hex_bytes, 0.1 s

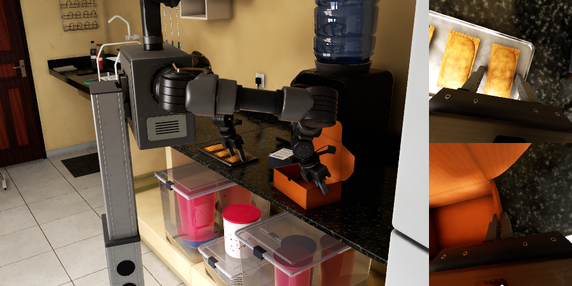R 363 686 1424, 43 88 19, 40 0 -92, 6. L 81 728 1889, 30 93 22, 59 0 -81, 67. Camera 749, -1 33 94, 100 3 0

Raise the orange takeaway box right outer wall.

800800800800800800ACA8008008008008008006A6
